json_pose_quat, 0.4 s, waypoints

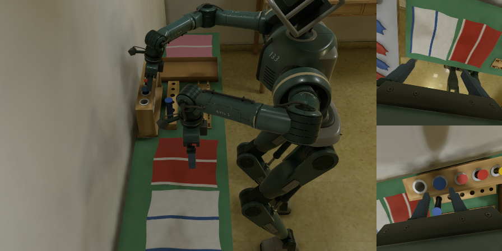R 583 -81 209, 21 1 -98, 1 -100 -1, 45. L 394 367 302, 0 0 -100, 0 -100 0, 110. Base. Camera 346 1184 1195, 5 -72 -69, -100 -3 -4
{"right": {"position": [0.583, -0.081, 0.209], "rotation": [0.005, -0.995, -0.007, -0.103], "gripper": 0.045}, "left": {"position": [0.394, 0.367, 0.302], "rotation": [0.000, -1.000, 0.000, 0.000], "gripper": 0.110}, "base": [0.000, 0.000, 0.000]}

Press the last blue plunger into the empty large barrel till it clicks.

{"right": {"position": [0.521, -0.058, 0.200], "rotation": [0.000, -0.994, -0.005, -0.106]}, "left": {"position": [0.394, 0.367, 0.301]}}
